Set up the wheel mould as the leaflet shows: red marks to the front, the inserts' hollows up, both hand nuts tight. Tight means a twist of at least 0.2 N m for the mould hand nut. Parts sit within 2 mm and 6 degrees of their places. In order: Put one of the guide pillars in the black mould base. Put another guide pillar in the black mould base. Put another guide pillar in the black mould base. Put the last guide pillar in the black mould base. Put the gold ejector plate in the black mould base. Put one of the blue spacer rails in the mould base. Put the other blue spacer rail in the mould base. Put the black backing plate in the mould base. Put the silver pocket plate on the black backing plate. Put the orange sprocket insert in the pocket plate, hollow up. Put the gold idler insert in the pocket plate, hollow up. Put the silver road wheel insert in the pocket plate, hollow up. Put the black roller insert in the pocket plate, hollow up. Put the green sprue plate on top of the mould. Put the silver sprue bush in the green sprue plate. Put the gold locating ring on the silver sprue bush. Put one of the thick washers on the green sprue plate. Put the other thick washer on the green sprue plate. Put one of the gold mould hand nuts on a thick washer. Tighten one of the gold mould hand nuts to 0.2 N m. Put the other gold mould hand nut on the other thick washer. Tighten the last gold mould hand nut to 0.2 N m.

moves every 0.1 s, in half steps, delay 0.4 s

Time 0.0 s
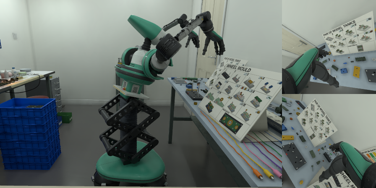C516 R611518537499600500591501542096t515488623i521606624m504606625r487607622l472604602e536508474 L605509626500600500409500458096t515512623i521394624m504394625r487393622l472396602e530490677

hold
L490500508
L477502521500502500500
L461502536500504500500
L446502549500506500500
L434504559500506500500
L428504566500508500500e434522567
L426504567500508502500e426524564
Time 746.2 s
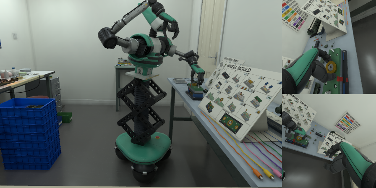C516 R545496530501600500597499475024t515527625i523566626m506567625r490540566l479539559e453498536 L601572571499600499450501586041t514488625i524433626m507431625r490457556l478458551e620536672

Lt500502500i499498500m500498500
Lt500502500i500498500m500498500
Lt500505500i500493500m500493500r500501501l500501501
Lt501505500i500486500m500488500r500501502l500500503
Lt501502500r500502506l500501503
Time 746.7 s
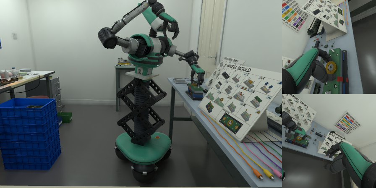C516 R545496530501600500597499475024t515527625i523566626m506567625r490540566l479539559e453498536 L601572571499600499450501586045t514490624i524431626m507430625r490457556l478458551e620536672

Lt501498500i500493499r500501504l501503504
Lt501496500l501502505
Lt500496500r500502503l500500503
Lr500502503l500499503
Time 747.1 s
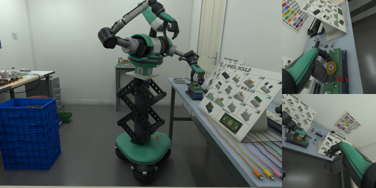C516 R545496530501600500597499475024t515527625i523566626m506567625r490540566l479539559e453498536 L601572571499600499450501586059t514494624i524420626m507420626r490458557l478459553e620536672

Lr500501503l500500502
Lt500499500
L500498500r500499501
L500484500r500499501
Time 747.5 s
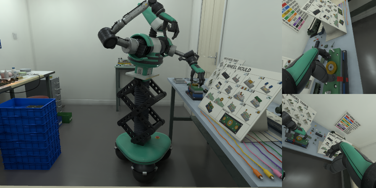C516 R545496530501600500597499475024t515527625i523566626m506567625r490540566l479539559e453498536 L601572571499600499450501586059t515491624i524417625m507417625r490460562l478461558e620536672

L500468500r500499501l501500500
L508456502
L520454507r500500501
L540466515
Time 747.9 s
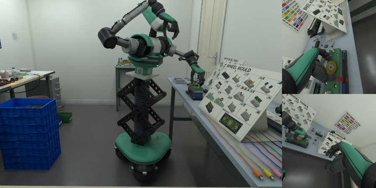C516 R545496530501600500597499475024t515527625i523566626m506567625r490540566l479539559e453498536 L601571571499600499450501586059t515490624i524417625m507417625r490460565l478461559e620535672

L551480518
L545490516e509486525
L534494513502500499500
L519498506
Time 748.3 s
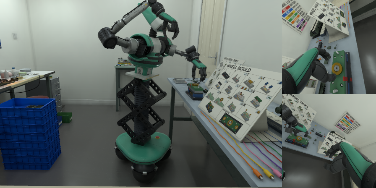C516 R545496530501600500597499475024t515527625i523566626m506567625r490540566l479539559e453498536 L606562573499600499450501586058t515490624i524417625m507417625r490460566l479461559e622532674

hold
hold
hold
hold
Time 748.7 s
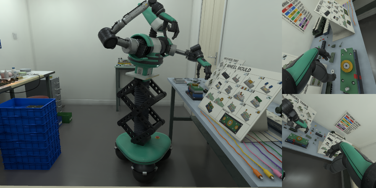C516 R545496530501600500597499475024t515527625i523566626m506567625r490540566l479539559e454498535 L613561575499600499450500586058t515490624i524417625m507417625r490460566l479461559e623530678

Lt500502500i499497501m499505498
Lt500509501i496489501m498519489
Lt500517500i494484500m499536468
Lt500519499i494485499m500533460
Lt500514498i495488498m502519463
hold
